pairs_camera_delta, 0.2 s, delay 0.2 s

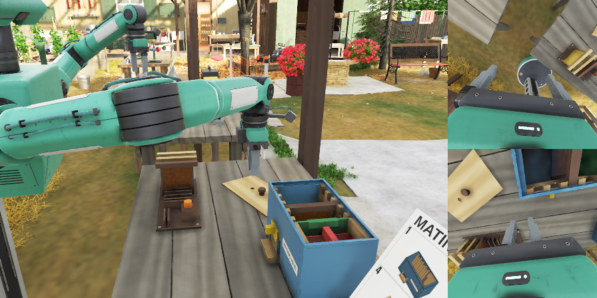R 78 52 933, 1 94 34, 13 34 -93, 25. L -336 -316 1405, 1 94 35, 53 29 -79, 110. Base. Camera 576, -1 -94 -35

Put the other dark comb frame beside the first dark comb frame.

R: position x=-74 y=-20 z=+62 rotation rx=+0.2 ry=-0.1 rz=+0.2 | L: position x=+0 y=+0 z=+0 | base forward=+0 left=+0 turn_left=+0.0
